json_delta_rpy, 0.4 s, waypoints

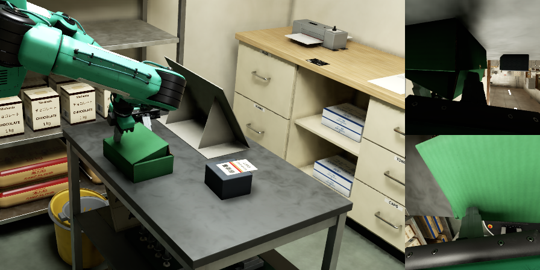R 488 66 931, 0 35 -94, 1 -94 -35, 0. L 620 83 924, -26 -88 -40, 93 -34 14, 0. Base. Camera -237 -1539 1763, 51 75 -42, 84 -53 6

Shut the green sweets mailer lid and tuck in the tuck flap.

{"right": {"position": {"x": 3.8, "y": -1.2, "z": -13.6}, "rotation": {"roll": -0.3, "pitch": 0.0, "yaw": -0.1}}, "left": {"position": {"x": 11.7, "y": 32.4, "z": 27.1}, "rotation": {"roll": -0.2, "pitch": 0.0, "yaw": -0.2}}, "base": {"forward": 0.1, "left": 0.0, "turn_left": 0.0}}
